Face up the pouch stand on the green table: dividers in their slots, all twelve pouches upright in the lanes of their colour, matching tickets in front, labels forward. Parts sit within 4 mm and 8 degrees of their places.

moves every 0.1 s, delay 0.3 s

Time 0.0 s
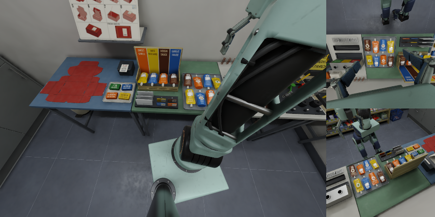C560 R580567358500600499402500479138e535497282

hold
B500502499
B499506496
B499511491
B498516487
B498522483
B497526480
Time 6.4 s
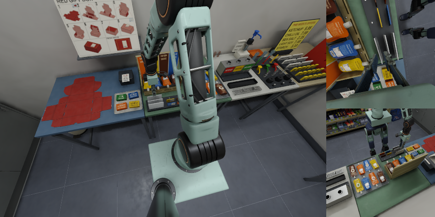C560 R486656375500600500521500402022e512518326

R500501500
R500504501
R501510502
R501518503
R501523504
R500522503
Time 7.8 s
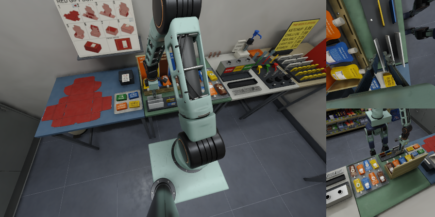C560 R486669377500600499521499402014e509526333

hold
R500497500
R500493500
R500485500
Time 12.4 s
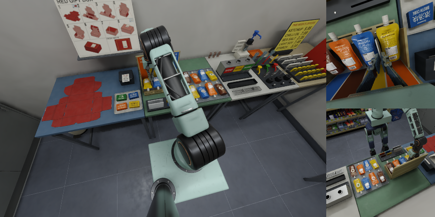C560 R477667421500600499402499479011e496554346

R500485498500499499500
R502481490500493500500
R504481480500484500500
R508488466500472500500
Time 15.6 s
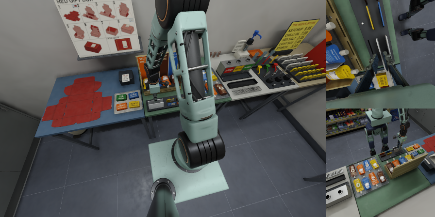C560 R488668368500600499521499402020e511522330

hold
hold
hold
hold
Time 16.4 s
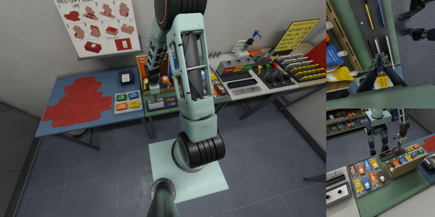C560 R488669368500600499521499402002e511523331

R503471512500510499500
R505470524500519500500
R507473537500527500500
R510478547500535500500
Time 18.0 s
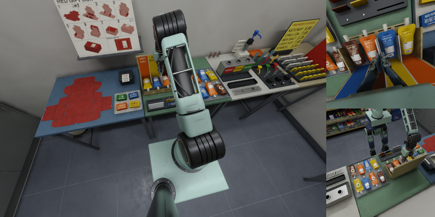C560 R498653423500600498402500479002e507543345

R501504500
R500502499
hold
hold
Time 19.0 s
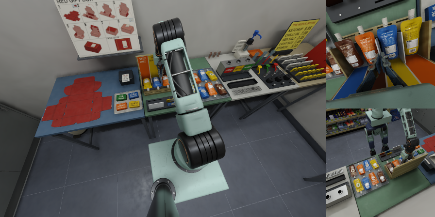C560 R498661425500600500402500479002e506549348

R500505500
R500505499
R500505499
R500505500
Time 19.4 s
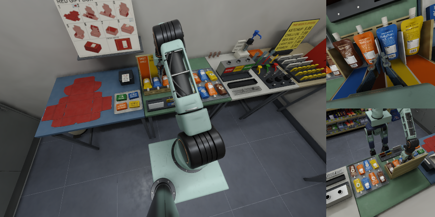C560 R497663425500600499402500479002e506550349

R500505500
R500505500
hold
hold
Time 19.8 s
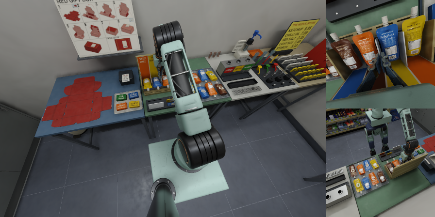C560 R497665425500600500402500479002e506551349

R500500500
hold
R500500500500500501510
hold
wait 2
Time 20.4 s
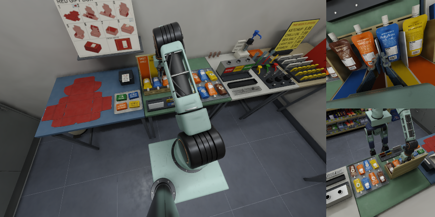C560 R497667425500600500402500479002e506552349

R500499500
R500493500
R500486499500499500500
R499481489500492499500
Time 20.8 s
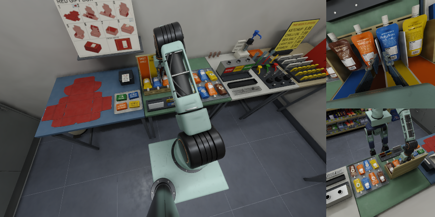C560 R497667425499600499402499479016e506552349

R497481475500484499500
R495487458500473500500
R495495443499463500503
R494500437499459500500
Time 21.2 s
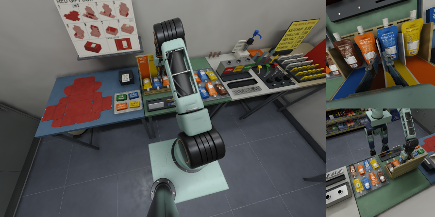C560 R497661423500600500403500474016e507547347

R493500435499458500500
R494500435499457499500
R494500435499457499500
R494501437499459500500
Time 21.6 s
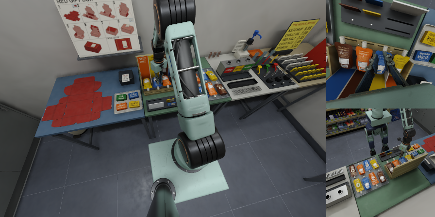C560 R495658400499600500429500430019e509529336

R494501438499460500500
R495500452499469500500
R497500470499481500500
R499501485498490500500
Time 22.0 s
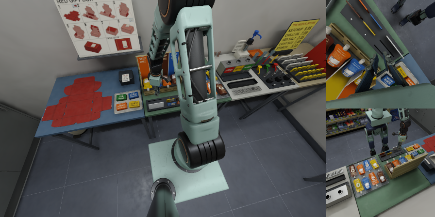C560 R492658372500600500486500401019e513516324

R499501493498496500500
R500500498499499500500
hold
R500500500
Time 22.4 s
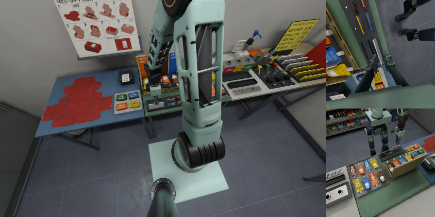C560 R490658356500600500520500402019e515512318

hold
hold
R500504503
R499508505
R498514507
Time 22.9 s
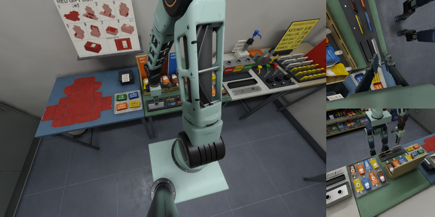C560 R490658356500600499521499402019e515512318

R499518508
R499519506
R499516503
R500511500
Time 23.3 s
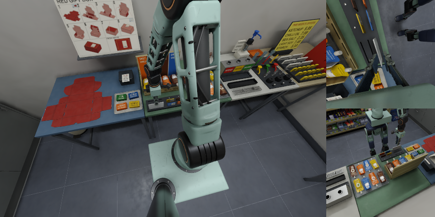C560 R490661357500600499521499402019e514514322

R500505500501500500481
R500502500
hold
hold
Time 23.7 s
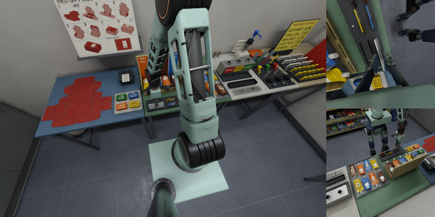C560 R490668359500600499521499402019e511519327

hold
hold
hold
R500497500
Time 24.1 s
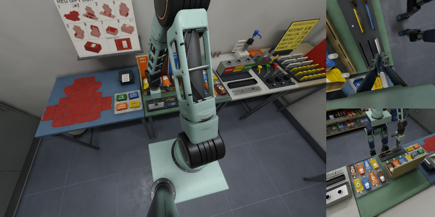C560 R490669359500600499521500402003e511519327

R500494501500501500500
R502487504500503500500
R504479509500505500500
R510472523500513500500
R515469534500521500500e508492492
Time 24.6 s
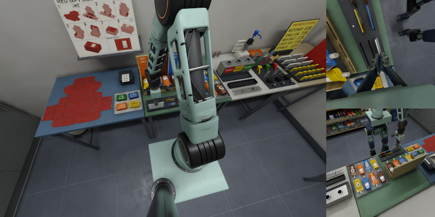C560 R490667359500600499521499402002e511519326

R519470542500526500500
R520471546500528500500
R522476548500530500500
R522484549500533499500
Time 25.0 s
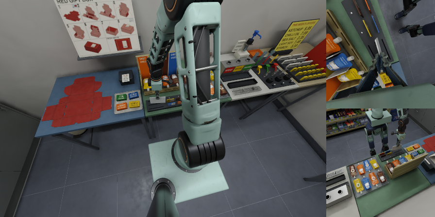C560 R494656368500600499502499400002e515515323

R523492552501537499500
R524498554501539499500
R524500554501540500500
R523501553501539500500
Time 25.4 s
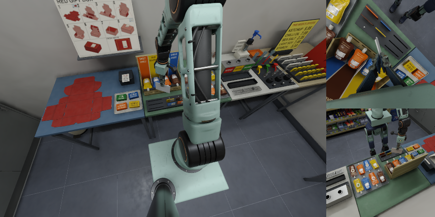C560 R503646389500600498457498410002e517517327

R520504549501535500500
R516508545501529500500
R508515533502517499500
R502522522502508499500
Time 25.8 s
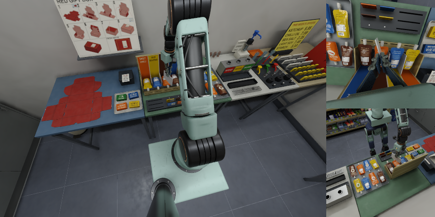C560 R513646413500600498413499451002e517530339

R499525511
R499525504
R499518501
R500511500
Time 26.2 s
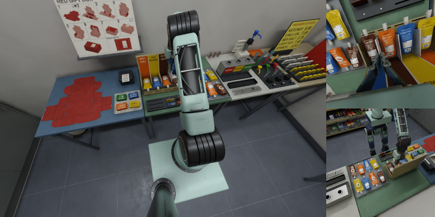C560 R518652428500600499402500479002e517545349

R500504500
hold
hold
R499500500
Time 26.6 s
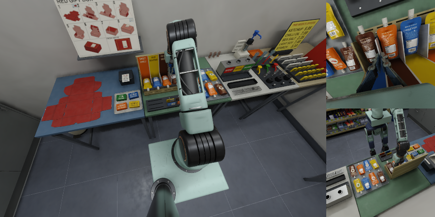C560 R518660429500600500402500479002e517550351

R499502500
R499504500
R500505500
R500506500
R500506500
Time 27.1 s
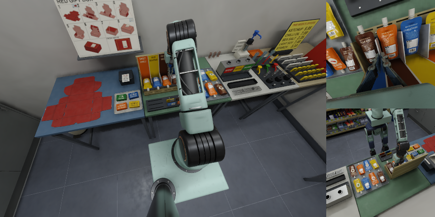C560 R517661429500600500402500479002e517551351

R500505500
R500505500
R500505500
R500505500
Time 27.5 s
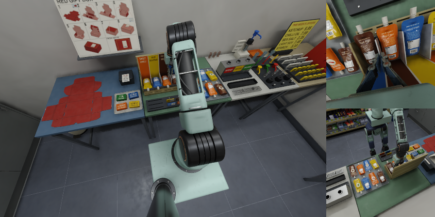C560 R517664429500600500402500479002e517552352

R500505500
hold
hold
R500502500500500500510
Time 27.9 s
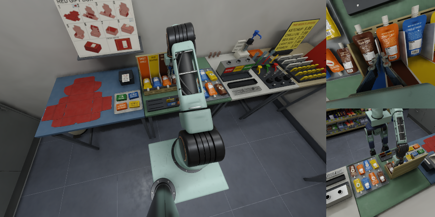C560 R517666429500600500402500479002e517553352

hold
hold
hold
R500496500
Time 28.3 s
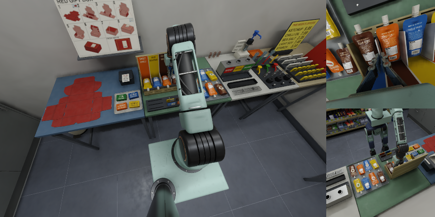C560 R517666429500600500402500479005e517554353

R500489500
R502482495502498499500
R505478486507492496500
R509479477511486492505
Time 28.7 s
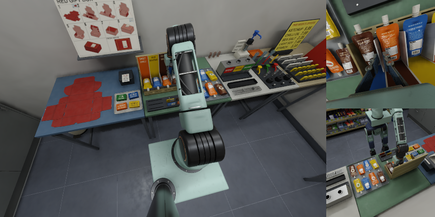C560 R517666429500600500402500479016e517553352

R513486469515483490500
R515492465517480488500
R515498466518478487504
R514503469520475486500
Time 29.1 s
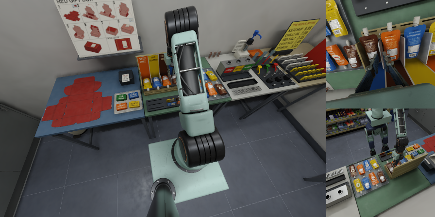C560 R519658424506599510406509468016e515538344

R512507473522474485504
R511510478522474485500e454515494
R510511484522475486503e459531509
R511511487521476486500e466546521
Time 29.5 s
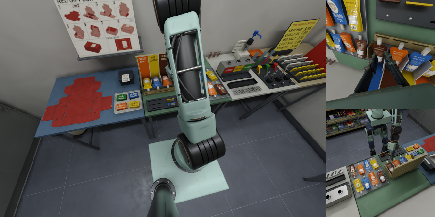C560 R526656409515590542425538445025e507522329

R510511486521476486500
R510511486522476486504
R510512486522475486500
R509512486521477487500e519582539
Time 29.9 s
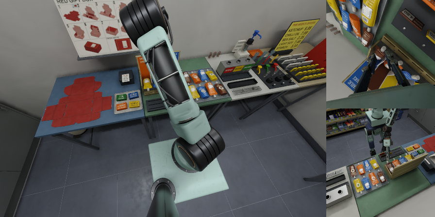C560 R531660401509567573460570440032e490534331

R508509488517482491500e527564530
R506507492511488494500e520544517
R502504496506493497500e509527507
R501502498503497499500e505514503
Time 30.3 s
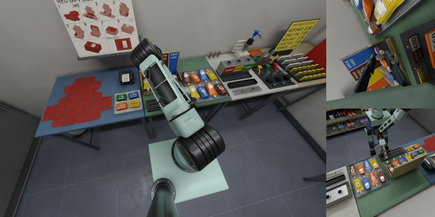C560 R535664394490541590497591458036e488567347

hold
hold
hold
R499501506
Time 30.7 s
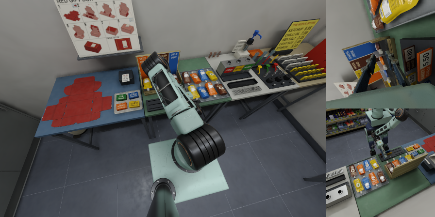C560 R536666392480532593507595469036e493580351

R498501513
R496503519
R495506523501500499500
R494507524
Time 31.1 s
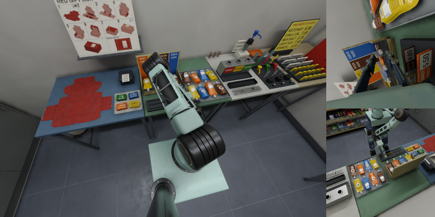C560 R536666393480532593507595469036e493580352

R495507521
R497504513
R499502507499500500471
hold
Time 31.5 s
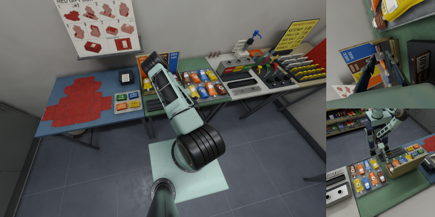C560 R534668402480531593508595470036e493580351

hold
hold
hold
R500500500
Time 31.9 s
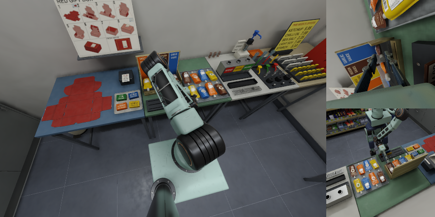C560 R533670406480531593508595469024e492579351

R500500499
R501496495
R502492491499500500500
R502486489494500499500
